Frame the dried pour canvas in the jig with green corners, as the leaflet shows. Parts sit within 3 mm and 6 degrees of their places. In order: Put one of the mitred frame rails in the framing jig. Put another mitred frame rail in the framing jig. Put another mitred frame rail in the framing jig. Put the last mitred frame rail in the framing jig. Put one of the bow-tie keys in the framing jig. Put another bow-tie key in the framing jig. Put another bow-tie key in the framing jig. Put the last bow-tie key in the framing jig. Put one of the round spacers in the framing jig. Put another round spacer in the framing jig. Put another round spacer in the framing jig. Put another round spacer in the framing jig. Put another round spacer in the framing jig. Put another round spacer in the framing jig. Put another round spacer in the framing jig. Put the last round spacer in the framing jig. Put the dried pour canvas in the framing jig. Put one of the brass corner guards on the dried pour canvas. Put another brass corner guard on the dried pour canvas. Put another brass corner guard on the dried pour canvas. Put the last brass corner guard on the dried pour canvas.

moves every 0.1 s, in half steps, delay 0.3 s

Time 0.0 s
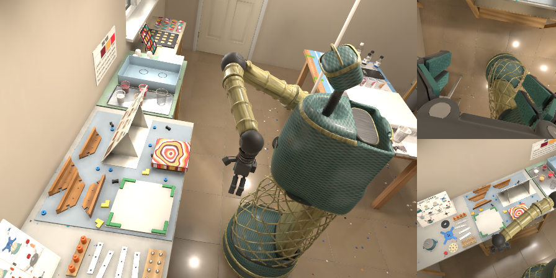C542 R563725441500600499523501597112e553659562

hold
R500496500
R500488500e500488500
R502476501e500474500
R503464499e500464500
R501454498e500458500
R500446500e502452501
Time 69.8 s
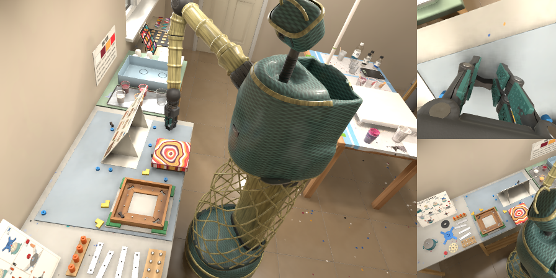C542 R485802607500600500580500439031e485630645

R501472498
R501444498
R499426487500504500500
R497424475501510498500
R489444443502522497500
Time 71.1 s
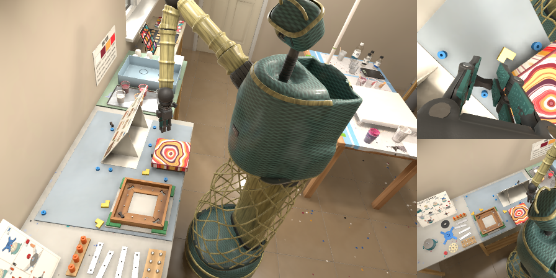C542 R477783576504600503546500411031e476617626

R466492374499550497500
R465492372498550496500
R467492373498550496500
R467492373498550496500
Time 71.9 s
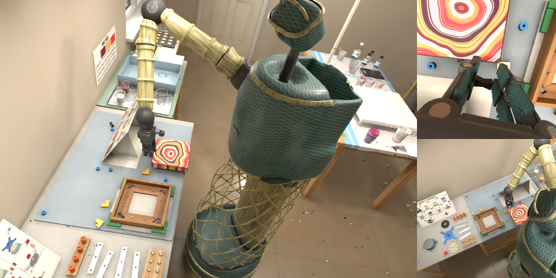C542 R463780519511599498472501404031e454627594

R468504383497546498500
R472528406497538501500
R480554435497526501500
R486562465497514501500
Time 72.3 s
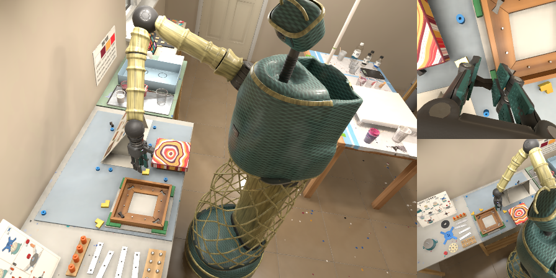C542 R455778491512599492439501421031e448630575

R492554490
R496532500
R499510502499500502500
hold
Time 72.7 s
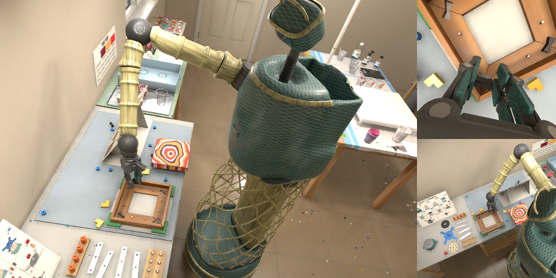C542 R451788476511599489424501435031e445638560

hold
hold
hold
R499500502
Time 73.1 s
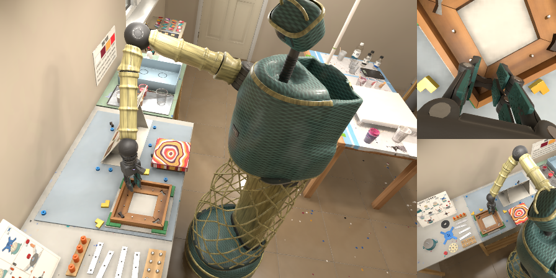C542 R451792476510599488424500435031e444640558

hold
hold
hold
R497512501497500501500
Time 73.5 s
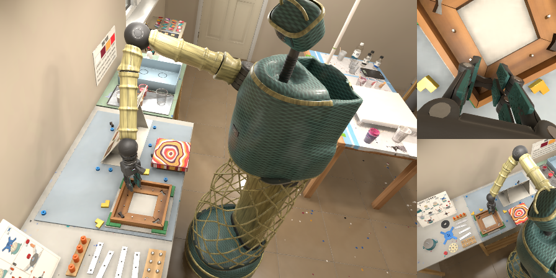C542 R451792476510599488424500435031e444640558

R496524500496502502500
R496524500
R497518501
R498510503
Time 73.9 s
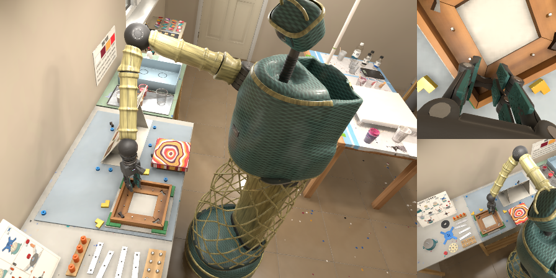C542 R450794476510599487423499436031e444641559

R498502503
R499504502506500506500
R501508498513500513500
R502508494518500513500
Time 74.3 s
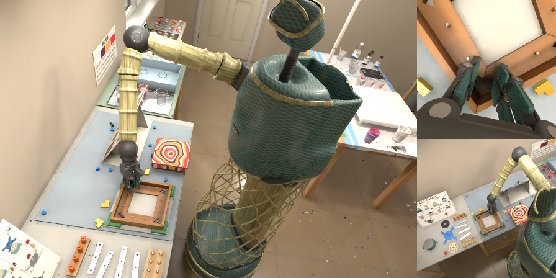C542 R450797476509599486423498436031e443644557

R502508497516500512500
R501502498509500508500
R500500500
hold
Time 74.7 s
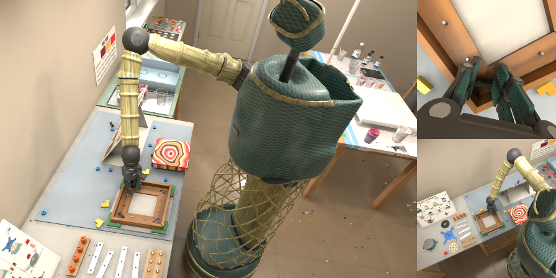C542 R450799476502600495423498436031e444640546

R500500500
hold
R501506498501498498500
R499512497
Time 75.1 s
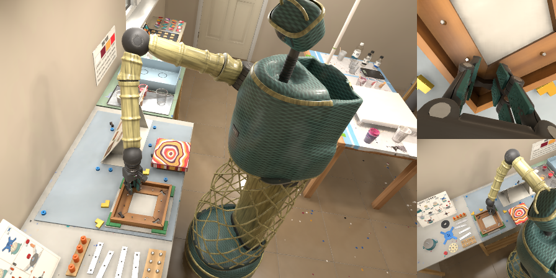C542 R450799476499600498423498436031e445638540

R498510499499500497500
R498506499499500497510
R500506500498500499506
hold
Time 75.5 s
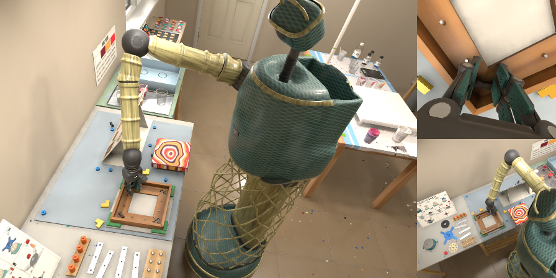C542 R450800475500600499424499435031e445639540

R500502500
R500498500
R500480500
R500454500500498500500
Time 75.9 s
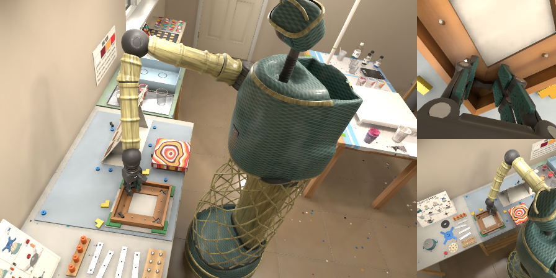C542 R450800475501600498424499435037e445640540

R501428503500496500500
R504416512500492500504
R503418537500476500500
R503426563501458498508
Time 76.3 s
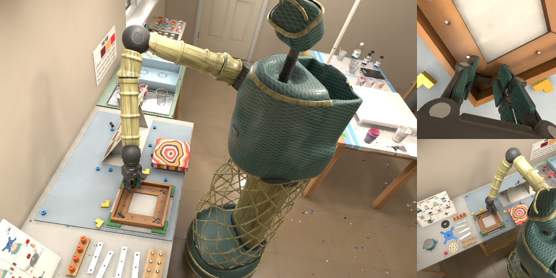C542 R450795475501600498424499435037e445636542

R504430583501446498500
R505428593500440500505
R506426596500438500500
R507428594502436501504
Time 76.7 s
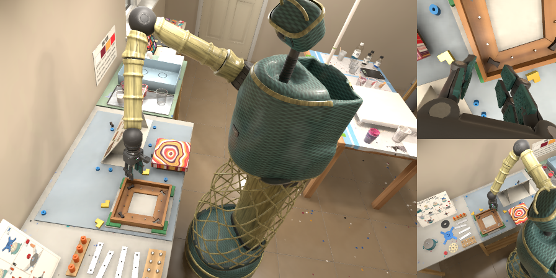C542 R450776486501600499441499419046e449623557

R506428596502436501500
R504428595503438499505
R504428598501438498500
R506428596501438498505
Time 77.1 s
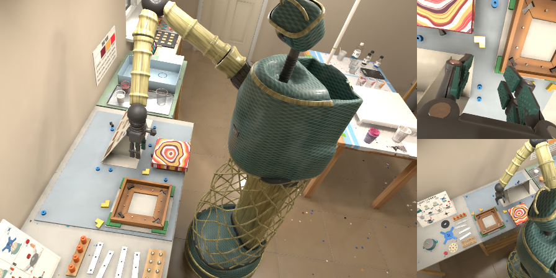C542 R451759507500600499485499401056e458612584

R504428595502436501500
R504430590502438501500
R504440576502448501503
R503454563503458499500
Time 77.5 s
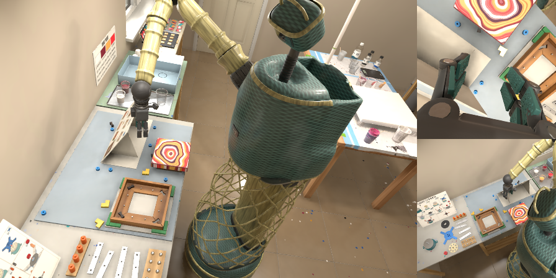C542 R452743528500600499532499405066e473607614

R500480540503472499500
R499500523503486499500
R498506511503494499500
R499502502
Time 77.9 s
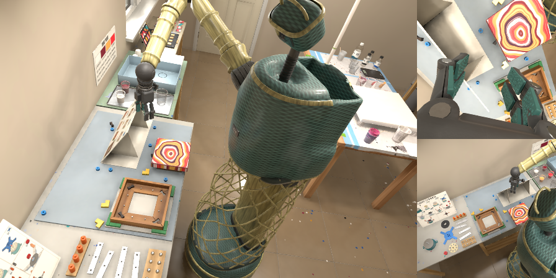C542 R453732543500600499562499421069e491610638

hold
hold
hold
R499500497
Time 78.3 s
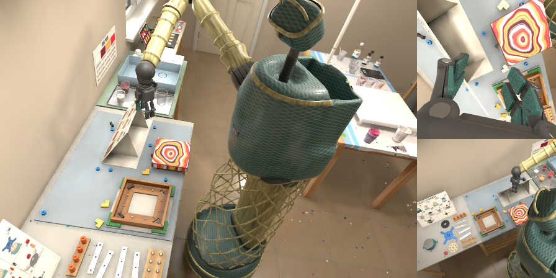C542 R453732546500600500567500426069e493612641

R490500505
R472500522500502500500
R448500541500506500493
R425502559500506500500
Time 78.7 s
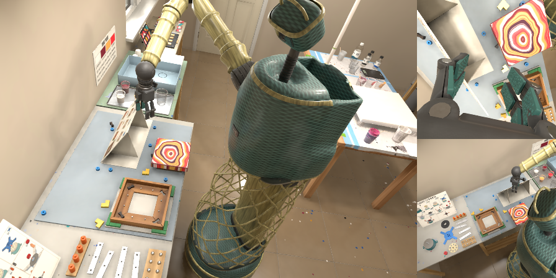C542 R453732546500600500567500426069e493611641

R408502570500508500491
R404502574500508500500
R404502574500508500495
R402502576502508501500
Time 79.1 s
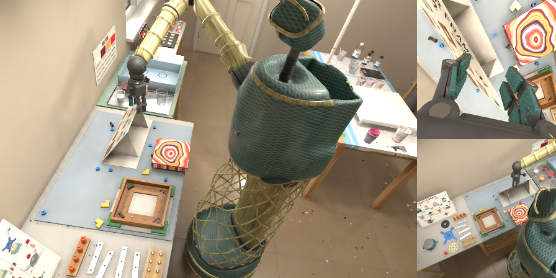C542 R440732557500600500564500423059e495615646

R403502578502508501495
R404502577502508501500
R405514575502508501496
R408532570501508503500
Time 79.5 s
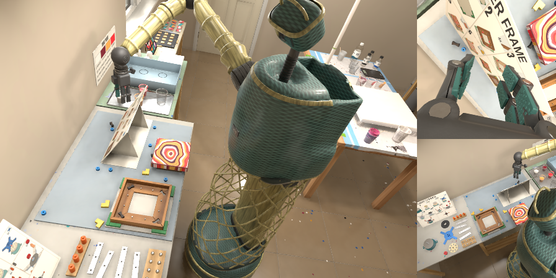C542 R418733574501600499559499419049e496621649

R420558558501506503500
R443584542502504501500
R465606525502504504500
R485618509
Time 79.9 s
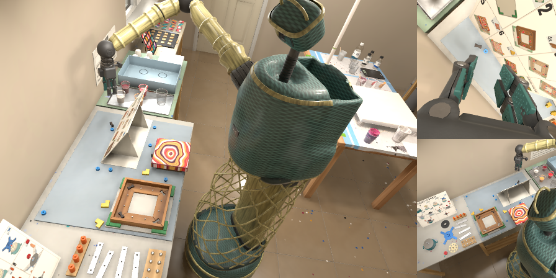C542 R398738591501600499554499416042e491626648

R497622501501500503497
R501624498
R502624497
R502616497
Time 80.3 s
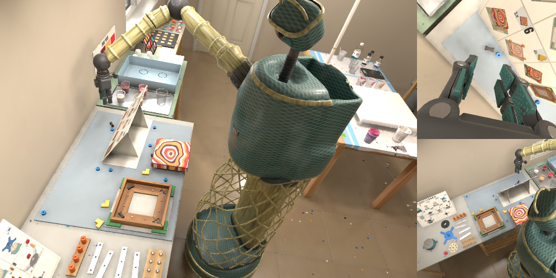C542 R391762596501600500553500415042e481635642

R504598498
R503570495
R505542496
R502518497
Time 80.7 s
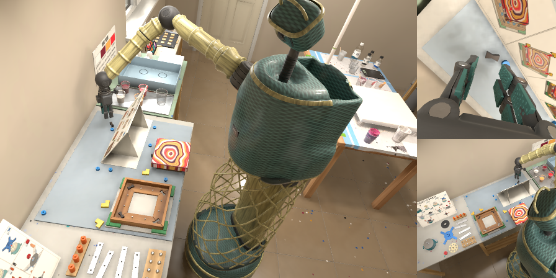C542 R391788596501600500553500415039e471646635

hold
hold
hold
hold
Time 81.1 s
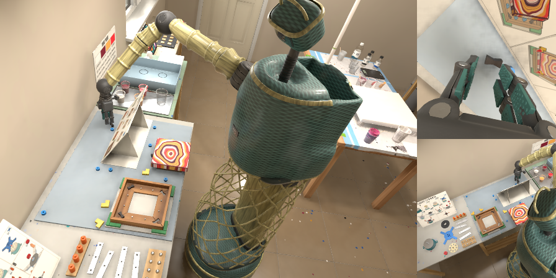C542 R391796596500600500553500415039e468652632

hold
R504496498
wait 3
R501472498
R501442498
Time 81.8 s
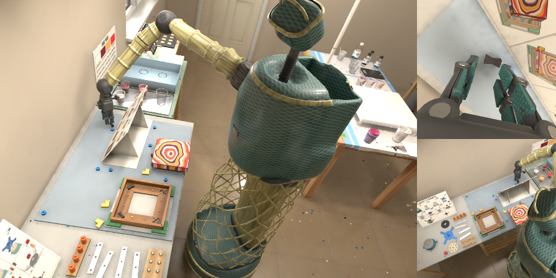C542 R392796596500600500553500415039e468652632

R502412497
R504396498e533450526
R501388498e538446526
R501394498
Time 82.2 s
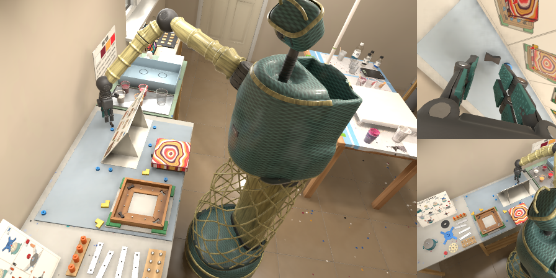C542 R391790596500600500553500415039e470648634

R501414498
R500438500
R502468501
R500490500
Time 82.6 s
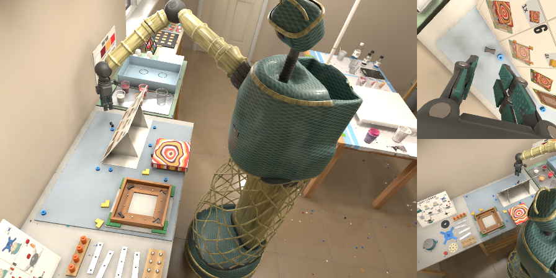C542 R392767595499600500553500415039e479638641

hold
R499500497
B500500498
B500500488
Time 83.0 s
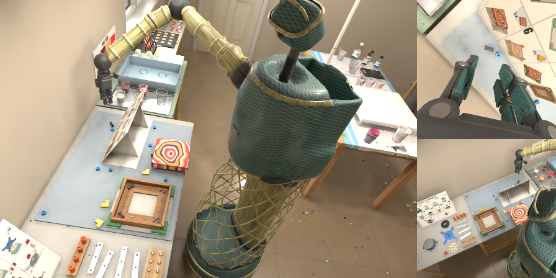C542 R392758596500600500553500415039e482635643

B499500472
R505498503 B499500458
R506498506 B499500453
B499500458
